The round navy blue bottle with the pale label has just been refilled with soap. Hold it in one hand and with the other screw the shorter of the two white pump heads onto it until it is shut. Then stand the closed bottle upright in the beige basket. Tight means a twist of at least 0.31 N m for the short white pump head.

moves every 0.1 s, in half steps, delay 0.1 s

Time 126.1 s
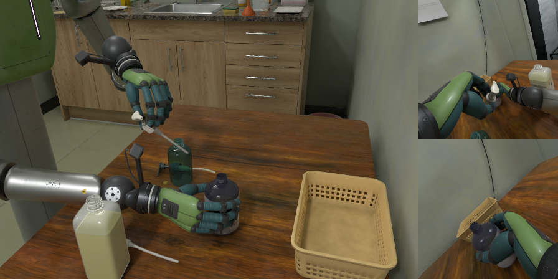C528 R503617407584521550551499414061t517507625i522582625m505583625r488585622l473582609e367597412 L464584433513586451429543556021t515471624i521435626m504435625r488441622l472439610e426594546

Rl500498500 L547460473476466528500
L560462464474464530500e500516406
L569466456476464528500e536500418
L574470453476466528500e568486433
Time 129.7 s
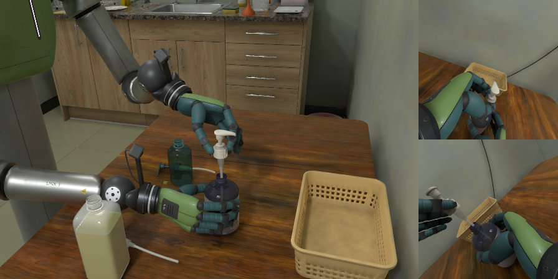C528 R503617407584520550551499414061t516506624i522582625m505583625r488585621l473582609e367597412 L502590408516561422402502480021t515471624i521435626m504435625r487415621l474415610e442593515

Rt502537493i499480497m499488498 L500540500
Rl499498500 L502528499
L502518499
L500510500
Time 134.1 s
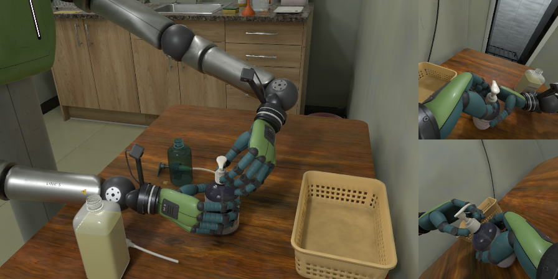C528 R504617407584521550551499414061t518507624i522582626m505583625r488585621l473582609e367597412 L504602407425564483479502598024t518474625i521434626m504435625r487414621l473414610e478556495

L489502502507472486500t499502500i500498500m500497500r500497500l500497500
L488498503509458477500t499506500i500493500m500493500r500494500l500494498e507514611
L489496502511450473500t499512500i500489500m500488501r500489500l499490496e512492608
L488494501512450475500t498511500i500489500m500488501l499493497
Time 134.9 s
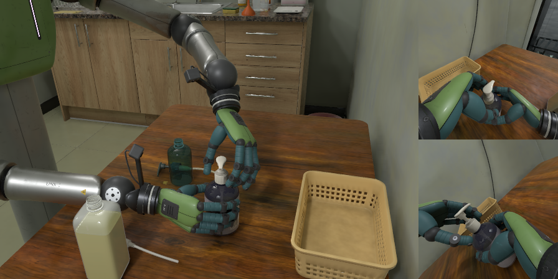C528 R503617407584521550551499414061t518507624i522582626m505583625r488585621l473582609e367597412 L502603407465586463427499569052t515487625i521420626m504420626r487403622l473404606e482554525

L497496495523440484500r500504500l500503501
L498496494526434485500r500505500l500503502
L498498494528430488500r500505500l500503501
L500498493530426494500r500505500l500504501e486510394
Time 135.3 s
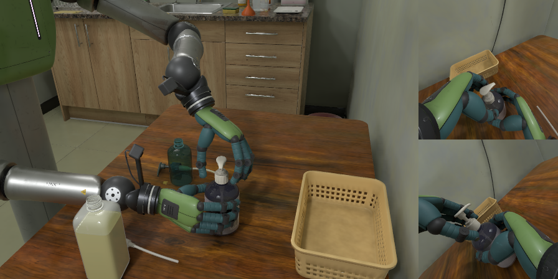C528 R503617407584521550551499414061t518507624i522582626m505583625r488585621l473582609e367597412 L501603407493596472403500523052t515487625i521420626m504420626r487410621l472408608e479559513

L502498492528424498500r500504500l500503501e482500384
L501500494527424501500r500504500l500502500e474496383
L502500496525424505500r500504500l500501499e466492385
L502500496521422510500r500504500l500502500e461488389
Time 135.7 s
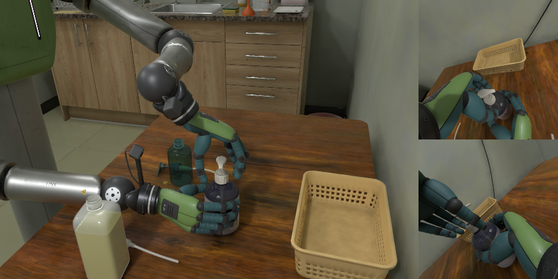C528 R503617407584521550551499414061t518507624i522582626m505583625r488585621l473582609e367597412 L502603406504599490405500467052t515487625i521420626m504420626r487415621l474416611e474559489

L502500496517424510500r500504500l499501499e458482398
L500502500512440507500l499500499e465482423
L500502500505456504500l499497498
L500502500502476503500l499496498
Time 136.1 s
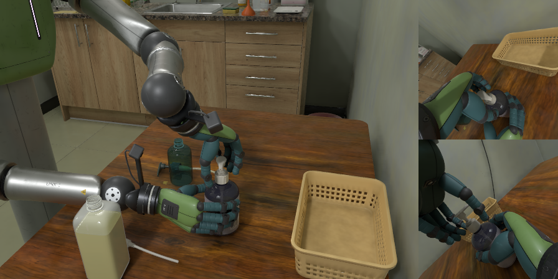C528 R503617407584521550551499414061t518507624i522582626m505583626r488585621l473582609e367597412 L502603406501600499428500431052t515487625i521420626m504420626r487419622l474421612e468556474

Ll499496498
Ll499497498
Ll499497498
Lt500498500i500503500m500503500r500503500l499492498
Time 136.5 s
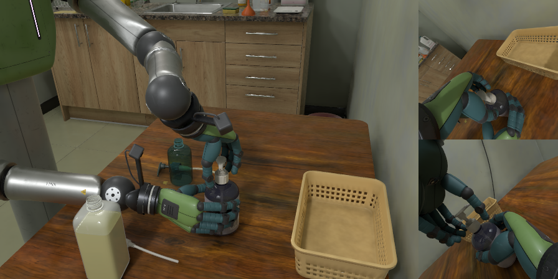C528 R503617407584521550551499414061t518507624i522582626m505583625r488585621l473582609e367597412 L502603406500600500433500426052t515487625i521420626m504420626r487419622l474420612e466555471

L501500502t500492500i500508500m500509500r500508500l499497498
Lt500488500i500512500m500512500r500512500l499502498
L499500503t500488500i500512500m500513500r500512500
Lt500488500i500512500m500508500r500512500
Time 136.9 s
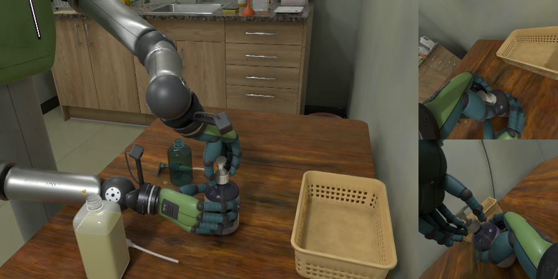C528 R503617407584521550551499414061t518507624i522582626m505583625r488585621l473582609e367597412 L502603407500600500432500426030t515476625i521431626m504432626r487431622l473422610e466555471

Lt500495500i500506500m500506500r500505500l499505499
Lt500499499i500502499m500501499r500505500l500511500
Lt500492497i500505498m500503498r500505500l500515500
L502502499500502500500t501485495i500508497m501504498l500512500
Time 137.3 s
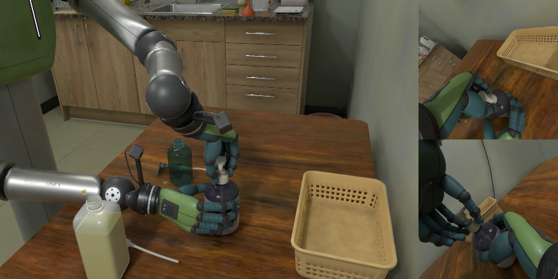C528 R503617407584521550551499414061t518507624i522582626m505583625r488585621l473582609e367597412 L502603407500600500432500426023t515473625i521435626m504436625r487438622l472430610e466555471

L499502498500512500500t502481494i500511497m501505498
L500500500500528500500
L500500500500548500500t501489497i499508498m500504499
L499502498500566500500t500489497
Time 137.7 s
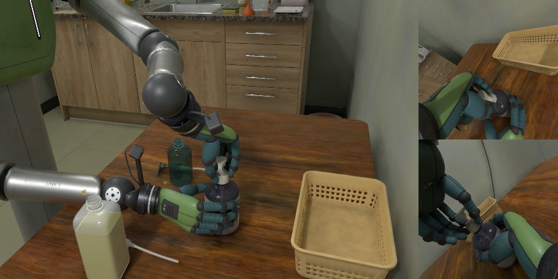C528 R504617406584521550551499414061t518507624i522582626m505583625r488585621l473582609e367597412 L502603407500600500418500442020t516471624i521435626m504436625r487441622l472439609e469557477

L497502499500584500500i499509498e540500577
L497502499500596500500e546492590
L498502501500598500500t500488497e540488591
L496502501501600502500e533486589
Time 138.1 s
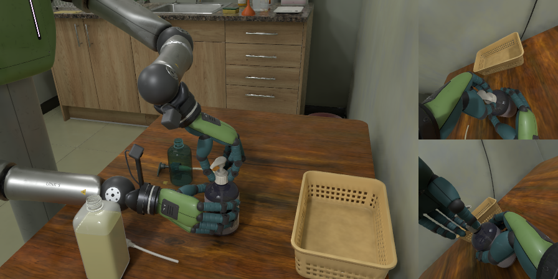C528 R503617406584521550551499414061t518507624i522582626m505583625r488585621l473582609e367597412 L502603407500600500400500507021t516471624i521435626m504436625r487441622l472439609e478556495

L496504501501600502500t500486496i500511497m500505498e528482585
L496504501500600500500t500485496m500506498e524476575
L497504502500600500500t501484495i499512496
L498504501501596502500
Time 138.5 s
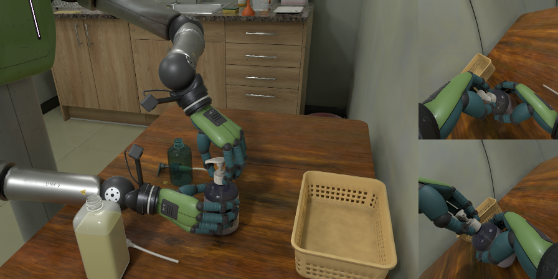C528 R503617407584521550551499414061t517507624i522581626m505583625r488585621l473582609e367597412 L501603407501600501426500567020t515470624i521435626m503435625r487441622l472439609e482552508

L498504501499588503500e518462527
L500504500499578503500e514464510
Rl499497501 L500504500501574502500
L500504500501572502500
